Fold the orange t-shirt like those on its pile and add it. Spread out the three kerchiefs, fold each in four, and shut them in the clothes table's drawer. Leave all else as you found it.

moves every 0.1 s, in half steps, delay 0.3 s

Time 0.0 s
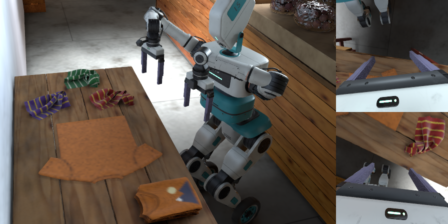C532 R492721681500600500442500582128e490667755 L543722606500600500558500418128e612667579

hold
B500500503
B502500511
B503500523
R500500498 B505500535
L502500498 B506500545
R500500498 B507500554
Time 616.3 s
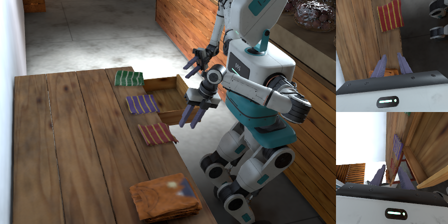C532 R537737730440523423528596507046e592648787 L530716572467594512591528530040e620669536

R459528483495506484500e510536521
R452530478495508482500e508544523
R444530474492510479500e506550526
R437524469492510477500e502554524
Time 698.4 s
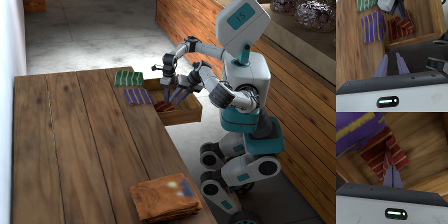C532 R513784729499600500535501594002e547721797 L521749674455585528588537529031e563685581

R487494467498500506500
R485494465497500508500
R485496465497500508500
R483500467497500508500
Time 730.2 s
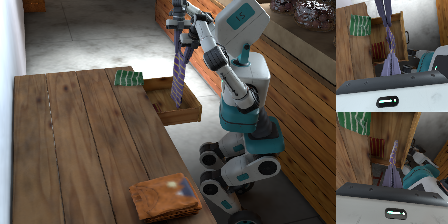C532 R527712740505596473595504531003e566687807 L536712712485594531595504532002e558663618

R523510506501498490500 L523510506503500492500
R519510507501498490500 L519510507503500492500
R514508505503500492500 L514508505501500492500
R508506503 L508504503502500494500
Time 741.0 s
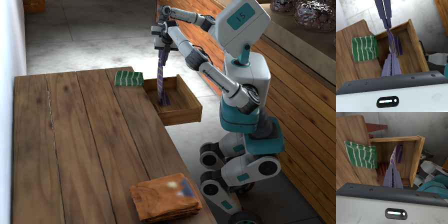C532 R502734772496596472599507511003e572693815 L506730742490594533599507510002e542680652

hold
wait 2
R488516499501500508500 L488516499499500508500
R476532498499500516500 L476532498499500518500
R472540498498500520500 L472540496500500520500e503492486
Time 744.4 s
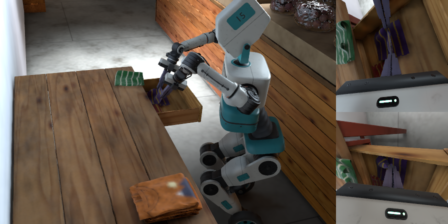C532 R503786772463587468590542510003e593717831 L509784743457585529590542510002e539688658

hold
R496508504502494494500 L517514513502496494500
R495516510503490488500 L532528524501490488500e496528522
R503518510505490486500 L532528520501488488500e489536515
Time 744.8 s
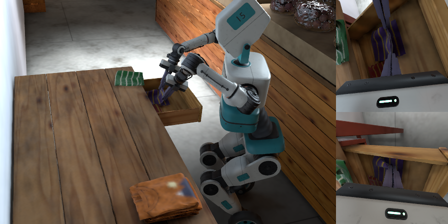C532 R504787772464588469591541510003e593718831 L510785743458586530591541510002e539688658

R515514507503490488500 L525518510503490488500e488528501
R514510505503490492500 L514510503503490490500e492518499
R508508503502492494509 L506508502502492494510
R498504500 L498504500
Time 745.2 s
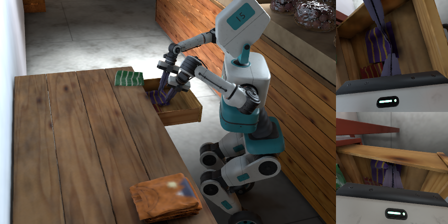C532 R505790774475592469593532518003e588717829 L516790746464589528593532518002e537694662

R492498497500498498519 L492498497500498500520
R488496497 L488496497
R490496497500500500521 L488496497
R494498498
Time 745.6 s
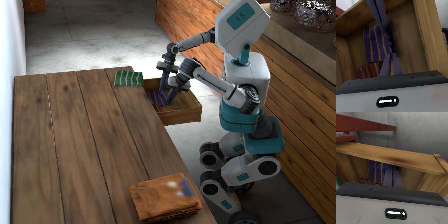C532 R506791774479592468593529522003e586717828 L516791746465590527593529522022e537696661

R496500498 L496498498
hold
R500500500 L500498500500500500503
R508494503 L508494503500500498500
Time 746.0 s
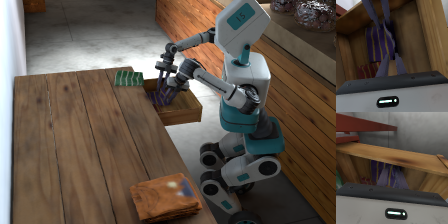C532 R504791773479592468593529522024e585716828 L515791746465590527593529522022e536696661

R514488505502500496500 L516488505502500496500
R519480507502500494500 L521482506502500494500
R521474506501500492500 L519476507501500492500
R521464506501500492500 L519464507501500490500
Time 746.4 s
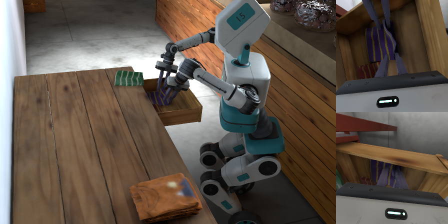C532 R505790774480593469594527522024e585716828 L516789746467590528593528522025e536695660

R516454505503500492500e500482498 L516454505501500492500
R512442503502500494500e502478498 L512442503502500496500
R508440503e502482498 L510440503
R506462502 L506462502
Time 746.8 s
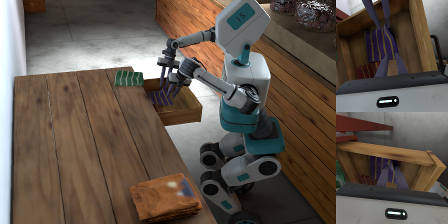C532 R509783775485594470595523522024e587715829 L520783747472592528595522522025e536694659

R502488500
L500500500
hold
R500500500500500500505 L500496496
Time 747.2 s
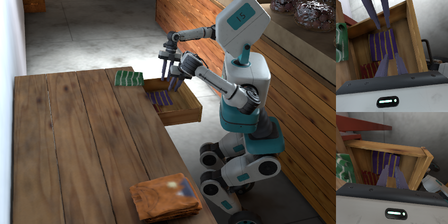C532 R511773776486594470595521522024e588712828 L521773748473592529595521522025e538689656

R498502496502498496500 L492480477500500502500
R497504490506498494510 L484462455500498506503
R495506484506498494500 L476454446501498508500
R495510482506498494510 L470452446501500508505
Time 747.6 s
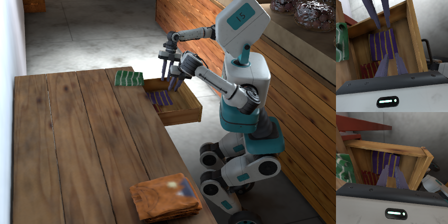C532 R511774775488595470595519523024e587711828 L521772746472592529595522522025e538688654

R494514474505498492500 L460448447501500508500
R491518469507500491507 L452446446501500510500
R489522465507502491500 L447448444501500510500
R489526463507500491506 L443450444501500510504
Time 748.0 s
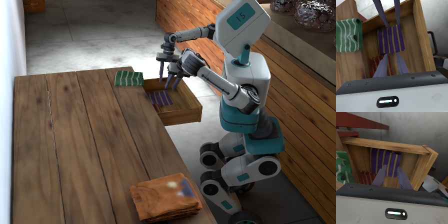C532 R510776771494596474596513525039e580709825 L514761734466589530593528523030e539682641

R491530465505500492500 L442458450501502510500e510490449
R493530468506500494500 L444466456501502510500
R494534476506500494500 L445476460499500510500
R494536480504500496503e472502480 L445482466497500508500
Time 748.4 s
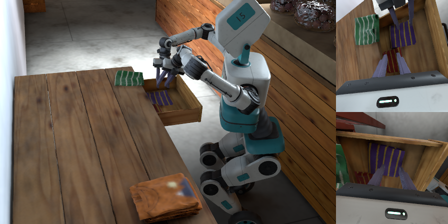C532 R507781763500598480597505525052e569708819 L502750722460586531591535523034e540679628

R497536488502500498500e481502485 L460490477498500506500
R498530494502500498500 L477494486498498506503
R500526498
R500522500
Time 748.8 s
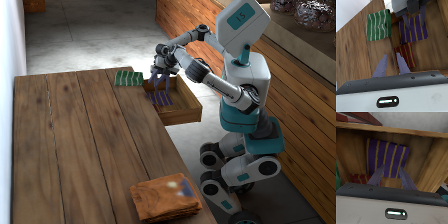C532 R507789759504598483597500525055e563708814 L491746715455584531589540522034e541680622

R500518500
R500514500 L500500500
R500508500
hold
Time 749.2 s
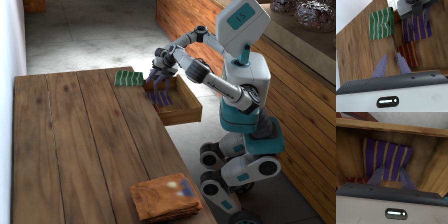C532 R506794759505599483597499525055e562710813 L490745714453583530588542522037e541680622

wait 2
R500502500500502500500
R500504498
R500504498
R500504500
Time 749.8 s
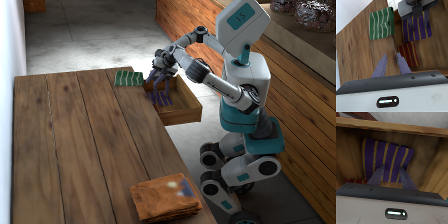C532 R506795759505599483597500525055e562711814 L490745714453583530588542522037e541680622

R500506500
R502508500
R508508501
R516506505
R527506508
R535506511500498500500
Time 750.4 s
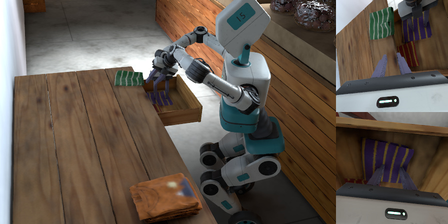C532 R506795758504599484597500524055e562711814 L490745714453583530588542522037e541680622

R539506515
R543506515500498500500
R543506513500496500500
R539506509500496498500
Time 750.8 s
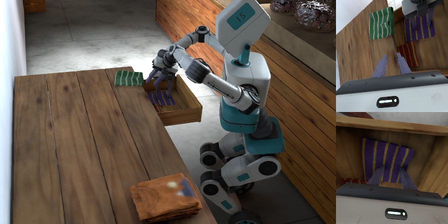C532 R512795760504599484597500525055e567711818 L490745714453583530588542522037e541680622

R534506499500496498500
R529504488500496498500
R526504470500496500500
R521502460500496500500
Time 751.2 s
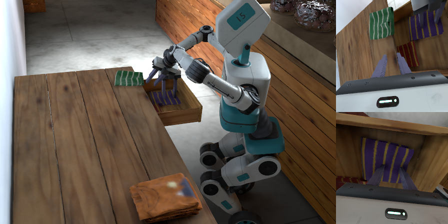C532 R520795762505599484596500528055e573712822 L490745714453583530588542522037e541680622

R512502471
R503502490498498500500
hold
hold
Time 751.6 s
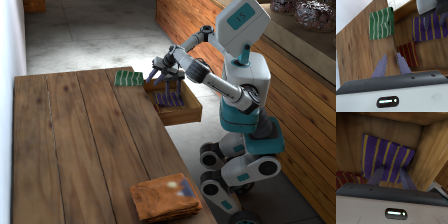C532 R525795756505599484595500531055e571711820 L490745714453583530588542522037e541680622

hold
R500504500
hold
R498506506500498498500
R497506514500496498500
R496506520500490500500
